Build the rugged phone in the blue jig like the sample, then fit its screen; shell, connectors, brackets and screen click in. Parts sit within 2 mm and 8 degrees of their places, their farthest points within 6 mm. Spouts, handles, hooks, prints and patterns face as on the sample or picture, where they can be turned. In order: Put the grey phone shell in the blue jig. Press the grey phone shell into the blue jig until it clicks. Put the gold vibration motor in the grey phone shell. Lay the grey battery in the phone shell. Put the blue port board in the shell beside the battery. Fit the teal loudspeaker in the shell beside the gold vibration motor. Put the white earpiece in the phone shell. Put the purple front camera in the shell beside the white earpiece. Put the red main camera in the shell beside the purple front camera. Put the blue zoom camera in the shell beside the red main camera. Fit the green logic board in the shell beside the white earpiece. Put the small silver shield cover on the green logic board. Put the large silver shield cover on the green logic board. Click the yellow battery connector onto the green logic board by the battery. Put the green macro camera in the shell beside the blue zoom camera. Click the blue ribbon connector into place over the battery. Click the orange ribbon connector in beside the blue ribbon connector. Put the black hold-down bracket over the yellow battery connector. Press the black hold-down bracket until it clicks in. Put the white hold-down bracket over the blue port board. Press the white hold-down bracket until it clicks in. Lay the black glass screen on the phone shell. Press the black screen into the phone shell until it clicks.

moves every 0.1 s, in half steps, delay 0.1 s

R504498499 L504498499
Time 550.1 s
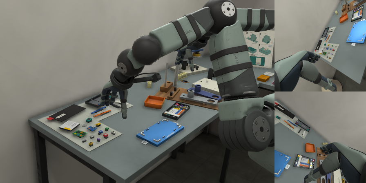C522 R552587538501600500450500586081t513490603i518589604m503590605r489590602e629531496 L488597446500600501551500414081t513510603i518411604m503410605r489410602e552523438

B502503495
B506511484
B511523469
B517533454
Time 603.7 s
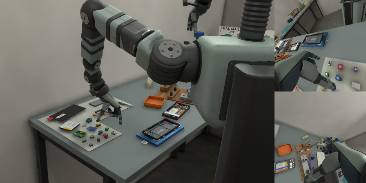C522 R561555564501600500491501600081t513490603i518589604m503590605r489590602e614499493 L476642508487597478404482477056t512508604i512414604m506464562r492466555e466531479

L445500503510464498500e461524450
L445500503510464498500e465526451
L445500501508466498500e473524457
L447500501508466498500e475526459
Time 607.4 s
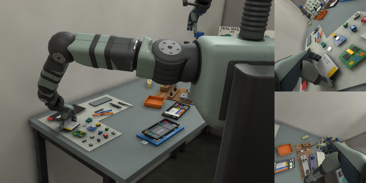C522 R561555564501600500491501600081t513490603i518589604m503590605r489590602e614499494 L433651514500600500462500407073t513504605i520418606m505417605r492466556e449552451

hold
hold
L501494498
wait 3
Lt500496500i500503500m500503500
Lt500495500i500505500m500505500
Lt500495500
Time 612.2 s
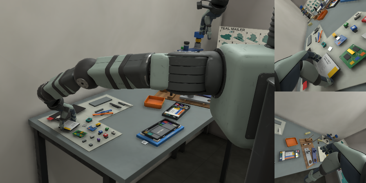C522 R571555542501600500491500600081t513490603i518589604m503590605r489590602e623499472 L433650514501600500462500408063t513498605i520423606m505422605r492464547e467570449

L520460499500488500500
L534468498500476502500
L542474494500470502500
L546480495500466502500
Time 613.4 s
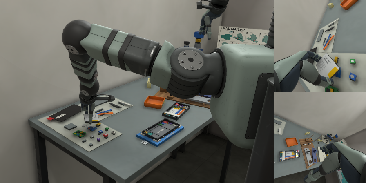C522 R571555542501600500491501600081t513490603i518589604m503590605r489590602e623499472 L457640513497600499529500404063t513498605i520423606m505422605r492464547e463541439

L547494497499464502500
L547494497500462500500
L547496497500462500500
L547496497499464502500
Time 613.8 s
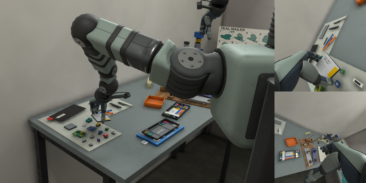C522 R571555542501600500491501600081t513490603i518589604m503590605r489590602e623499472 L467639513496600498555500416063t513498605i520423606m505422605r492464547e467538447

L547494499499462502500
L547496499498462500500
L547496497498462500500e551510564
L546496495499462502500e551512557
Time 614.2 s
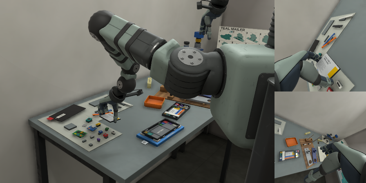C522 R571555542501600500491501600081t513490603i518589604m503590605r489590602e623499472 L477639512496600495576500434063t513498605i520423606m505422605r492464547e476537461

L546498495498462500500
L547498497498462500500
L547498497498462500500e564508550
L549498496500462500500e571500546
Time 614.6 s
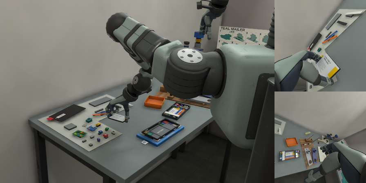C522 R571555542501600500491500600081t513490603i518589604m503590605r489590602e623499472 L487639512497600492591500459063t513498605i520423606m505422605r492464547e488539473

L549498496500462500500e577498543
L547498497498464500500e577496537
L547498497498464500500e576498531
L546500495498462500500e572502525
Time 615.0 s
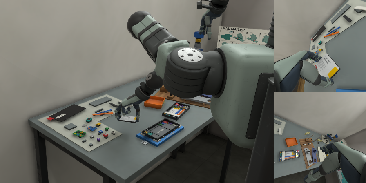C522 R571555542501600500491500600081t513490603i518589604m503590605r489590602e623499472 L497639511499600491599500486063t513498605i520423606m505422605r492464547e504538481

L546500495498462500500e569504520
L547500497498464499500e566506517
L545500497498464499500e557510513
L545500497498464499500e552512510
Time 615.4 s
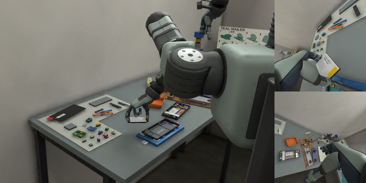C522 R571555542501600500491501600081t513490603i518589604m503590605r489590602e623499472 L507640511502599489599500515063t513498605i520423606m505422605r492464547e518538486

L546502495498464499500e548518509
L546502495498464499500e543518506
L544500495498464500500e538522505
L545500497500464500500e534522504
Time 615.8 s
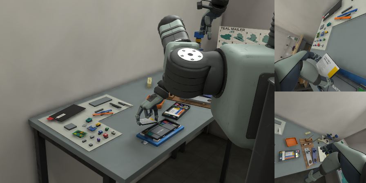C522 R571555542501600500491501600081t513490603i518589604m503590605r489590602e623499472 L517640510505599489591500542063t513498605i520423606m505422605r492464547e528541487

L546502495500464498500e532520502
L544502495498464499500e532526502
L542506496498464499500e523528502
L542510494500466498500e521530501
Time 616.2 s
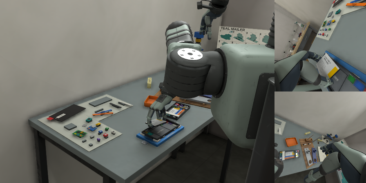C522 R571555542501600500491500600081t513490603i518589604m503590605r489590602e623499472 L527641510509599489575500566063t513498605i520423606m505422605r492464547e535545488

L532512494500474498500e516526500
L516516496500486498500e513520501
L503516497
hold
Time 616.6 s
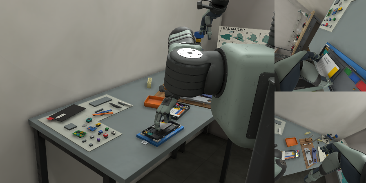C522 R571555542501600500491501600081t513490603i518589604m503590605r489590602e623499472 L532645510511599491564500577063t513498605i520423606m505422605r492464547e538550488

hold
hold
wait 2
L499500494
hold
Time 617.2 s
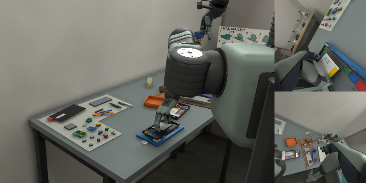C522 R571555542501600500491501600081t513490603i518589604m503590605r489590602e623499472 L532645510512599491564500577063t513498605i520423606m505422605r492464547e538551488

hold
L499498496500500502500
L497504497501500506500
L495510495504502507500
L497510495503502505500
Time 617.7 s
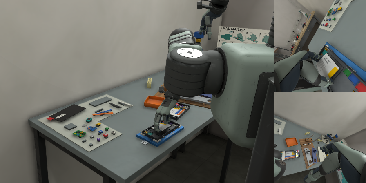C522 R571555542501600500491501600081t513490603i518589604m503590605r489590602e623499472 L532646509510599491564501577063t513498605i520423606m505422605r492464547e539551488

L499506496
L501504498
L500504498
hold
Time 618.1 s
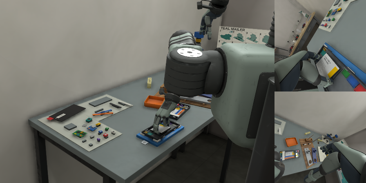C522 R571555542501600500491501600081t513490603i518589604m503590605r489590602e623499472 L531648509507599492565501576063t513498605i520423606m505422605r492464547e539553488

L499500496
hold
hold
hold
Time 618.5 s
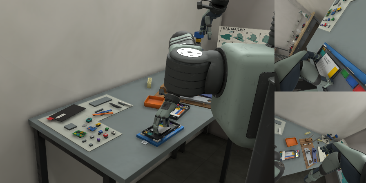C522 R571555542501600500491501600081t513490603i518589604m503590605r489590602e623499472 L531649509507599492565501576064t513499604i520423606m505422605r492464547e539553488

Lt500493500i500504500m500503500
Lt500499500i500499500m500501500
Lt500501500m500499500
Li500499500m500499500
Li500499500m500499500
Lt500501500m500499500
Lt500502500i500498500m500498500
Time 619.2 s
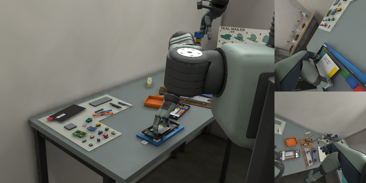C522 R571555542501600500491501600081t513490603i518589604m503590605r489590602e623499472 L531649509507599492565501576067t513501604i520421606m505421605r492464547e539553488

Lm500497500r500501502
Lt500502500r500501504
Li500499500r500501504
Lr500501505
Lr500501504
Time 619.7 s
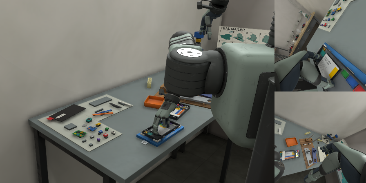C522 R571555542501600500491501600081t513490603i518589604m503590605r489590602e623499472 L531649509507599492565501576072t513503604i520419606m505418605r492465550e539553488

Lr500501503
L499494496r500500502
L499488496
L500482498
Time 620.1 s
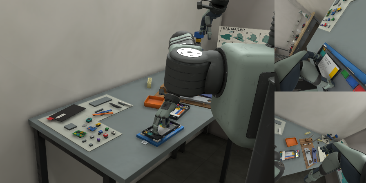C522 R571555542501600500491501600081t513490603i518589604m503590605r489590602e623499472 L531648509507599492565501576073t512504604i520418606m505418605r492466555e539553488

L501484498
hold
hold
L499498496
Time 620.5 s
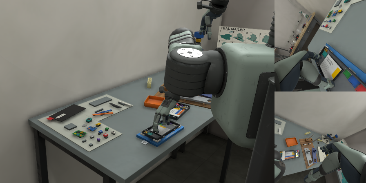C522 R571555542501600500491501600081t513490603i518589604m503590605r489590602e623499472 L531646509507599492565501576073t512504604i520418606m505418605r492466555e539551488

hold
L499494496
L501488498
L501484498
L501482496
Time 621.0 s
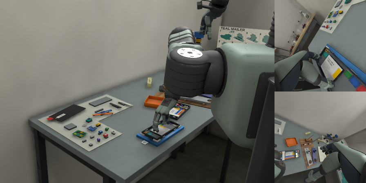C522 R571555542501600500491501600081t513490603i518589604m503590605r489590602e623499472 L531644509507599492565501576073t512504604i520418606m505418605r492466555e538550488

L501484496
hold
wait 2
Li499499500m500501500
Lt500502500i498498500m499510500
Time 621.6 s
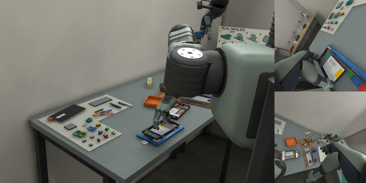C522 R571555542501600500491501600081t513490603i518589604m503590605r489590602e623499472 L531642509507599492565501576073t512504604i520418606m505418605r492466555e538548488

Lt500504499i495495499m499532487
Lt500506499i494495498m500542467
Lt500505499i495496499m500530462
Lm501513476
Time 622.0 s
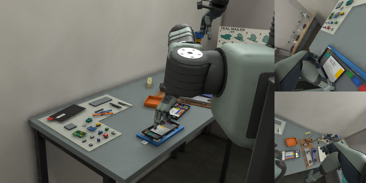C522 R571555542501600500491501600081t513490603i518589604m503590605r489590602e623499472 L531642509507599492565501576061t512509604i514413604m504457582r492466555e538548488

hold
Lm500501495
hold
hold
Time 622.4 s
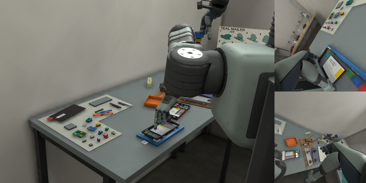C522 R571555542501600500491501600081t513490603i518589604m503590605r489590602e623499472 L531642509507599492565501576060t512510603i513411604m505464564r492466555e538548488

hold
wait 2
L485498498500508502500t500493501i500508501
L467496498502518501500t500490498i500511497
L452496497502526501500t500487493i500512492
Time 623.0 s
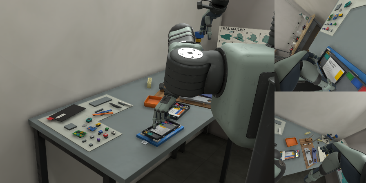C522 R571555542501600500491501600081t513490603i518589604m503590605r489590602e623499472 L529642510506600492568501573054t513506604i513417605m505464563r492466555e538547488

L442496498502532501500t500489488i500510488
L438496499502534501500t500489489i500509490
L438496499502536501500t501490493i501509495
L438494499502536501500t501490497i501510498
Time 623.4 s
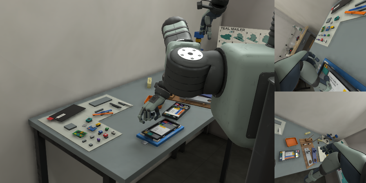C522 R571555542501600500491501600081t513490603i518589604m503590605r489590602e623499472 L516641510504600493584501555030t513491592i513432592m505464563r492466555e532542488

L438496499503534503500i501510500
L438498499502534501500i500505500
L438498501502536501500t500495500i500504500
L438498499504536501500t500498500i500503499
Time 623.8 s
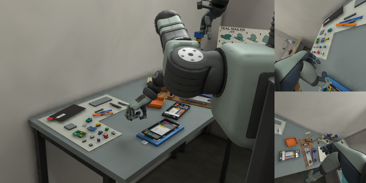C522 R571555542501600500491501600081t513490603i518589604m503590605r489590602e623499472 L501641510502600494595500530017t514482591i514441592m505464563r492466555e525537486

L438500499504536501500t500492497i502513495m500500498r500500498
L438502499502536501500t500501500i500501500m501500500r500501500
L438502501502534501500t501499500r500500501
L438502501504534501500m500500501r500500501
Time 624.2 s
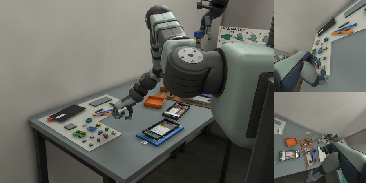C522 R571555542501600500491501600081t513490603i518589604m503590605r489590602e623499472 L487642511500600496600500503010t514478590i515447590m505464562r492466555e518533484

L438504499504536499500
L438506499502536500500
L438506499502534501500
L438508499504534499500
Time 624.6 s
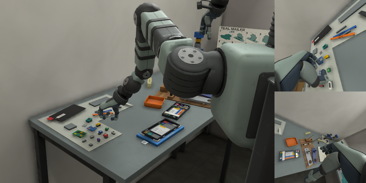C522 R571555542501600500491501600081t513490603i518589604m503590605r489590602e623499472 L473643511499600498597500476011t515478590i514444591m505464562r492466555e508532482

L440510500504534499500
L447518501502530500500
L458524498502526500500
L479524497
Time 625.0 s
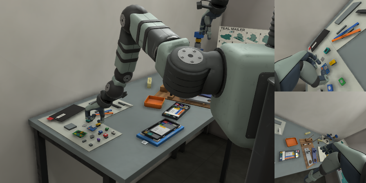C522 R570555542501600500491500600081t513490603i518589604m503590605r489590602e623499472 L460647512500600500589500454011t515478590i514444591m505464562r492466555e498533478

L496520499500504500500
L504510499
hold
hold
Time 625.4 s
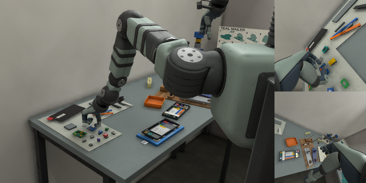C522 R571555542501600500491501600081t513490603i518589604m503590605r489590602e623499472 L459651512500600500586500450011t515478590i514444591m505464562r492466555e496538477

hold
hold
hold
L502498500
L504498501
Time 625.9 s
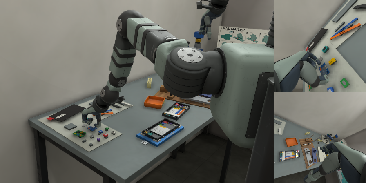C522 R570555542501600500491500600081t513490603i518589604m503590605r489590602e623499472 L459651512500600500587500450011t515478590i514444591m505464562r492466555e496538477

hold
hold
hold
L500504494
L502510491
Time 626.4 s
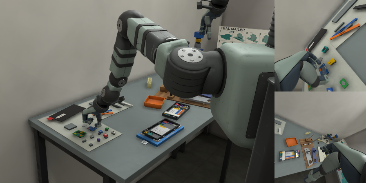C522 R571555542501600500491501600081t513490603i518589604m503590605r489590602e623499472 L459651512500600500587500450011t515478590i514444591m505464562r492466555e496538478

hold
hold
L502498500
hold
Lt500499500i500502500
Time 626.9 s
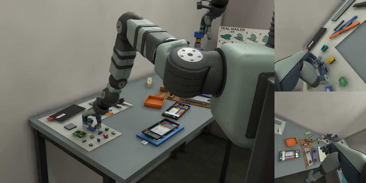C522 R571555542501600500491501600081t513490603i518589604m503590605r489590602e623499472 L459652511500600500587500450011t515478590i514444591m505464562r492466555e496539478

Lt500495500i501505500
hold
Li501505500
Li500505500
Lt500499500i500505500
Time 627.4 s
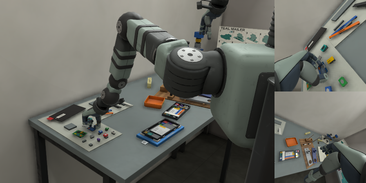C522 R571555542501600500491501600081t513490603i518589604m503590605r489590602e623499472 L459652511500600500587500450004t515473590i515449592m505464562r492466555e496539478

Lt500498500i501505500
Lt500502500i500501500
Lt500499499i500502498m500500499r500500499
Lt500497498i500503497m500500497r500500497
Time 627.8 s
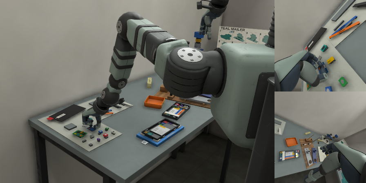C522 R571555542501600500491501600081t513490603i518589604m503590605r489590602e623499472 L459652511500600500587500450002t515473591i516453592m505464562r492466555e496539478

Lt500495498i501505498
Lm500500497r500500498
Lm500500497r500500498
Lr500500498
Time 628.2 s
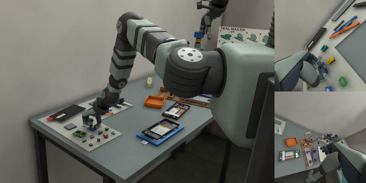C522 R571555542501600500491501600081t513490603i518589604m503590605r489590602e623499472 L459652511500600500587500450002t514473590i516453592m505464559r492466553e496539478

Lm500500497r500500498
L503496497
L503482497r500499498
L503466497500504502500m500499498
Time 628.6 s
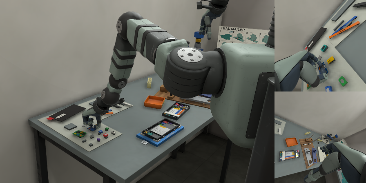C522 R571555542501600500491501600081t513490603i518589604m503590605r489590602e623499472 L459652511500600500587500450002t514473590i516453592m505464556r492466550e496539478

L513464495500518502500
L523472494500530502500
L527482493500534502500
L527488493500536502500
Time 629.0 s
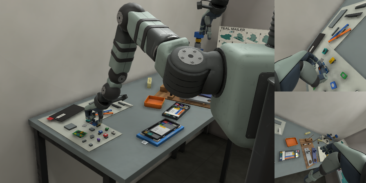C522 R571555542501600500491500600081t513490603i518589604m503590605r489590602e623499472 L462645510499600500578501437003t514473590i516453592m505463554r492465549e496532476

L527492493500536500500
L527492491500536500500
L527494491502538501500
L529496491502538501500
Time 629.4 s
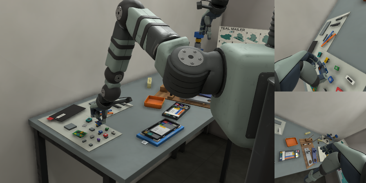C522 R571555542501600500491501600081t513490603i518589604m503590605r489590602e623499472 L468644509498600501557501418003t514473590i516453592m505463554r492465549e495529474

L529496491500536500500
L527494493500536500500
L527494493502536500500
L527496491502536501500
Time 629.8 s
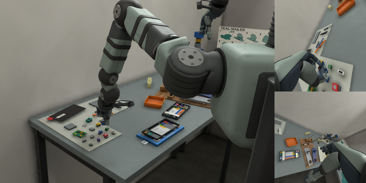C522 R571555542501600500491501600081t513490603i518589604m503590605r489590602e623499472 L473643508499600502532503405003t514473590i516453592m505463554r492465549e493528473

L527496491502536501500
L527496491502536500500
L527496491502536500500
L527496491502538500500
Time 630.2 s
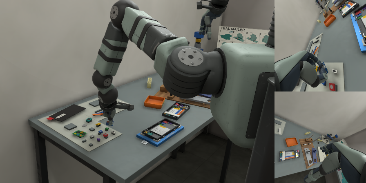C522 R571555542501600500491501600081t513490603i518589604m503590605r489590602e623499472 L479643506499600504505504400003t514473590i516453592m505463554r492465549e491530472

L527496491500538500500
L527496491500536500500
L527496493502536500500
L527498491502536500500
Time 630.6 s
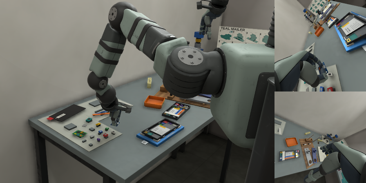C522 R571555542501600500491501600081t513490603i518589604m503590605r489590602e623499472 L485642505501600505477505403003t514473590i516453592m505463554r492465549e490531472

L527498491502536500500
L527498493502536500500
L527498493502536500500
L527498491502534500500
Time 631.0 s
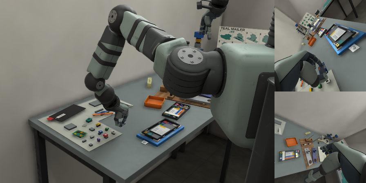C522 R571555542501600500491501600081t513490603i518589604m503590605r489590602e623499472 L490642504503600506451507413003t514473590i516453592m505463554r492465549e489533472

L527498491500534500500
L527498491500536500500
L527498493502536500500
L527500493501536498500
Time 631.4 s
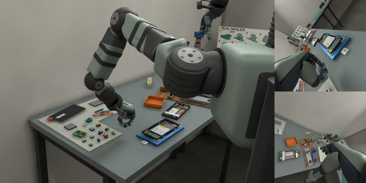C522 R571555542501600500491501600081t513490603i518589604m503590605r489590602e623499472 L496642502505600506429507430003t514473590i516453592m505463554r492465549e491535474

L527500493500536498500
L527498491500536500500
L527500491500536500500
L527500493501534498500
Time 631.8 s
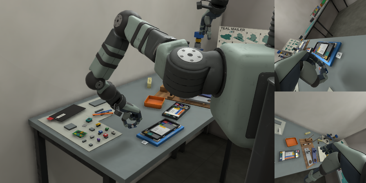C522 R571555542501600500491501600081t513490603i518589604m503590605r489590602e623499472 L501642501507600505413508452003t514473590i516453592m505463554r492465549e494538476

L527500493501534498500
L527500493500536500500
L527500493500536500500
L529500493500536498500
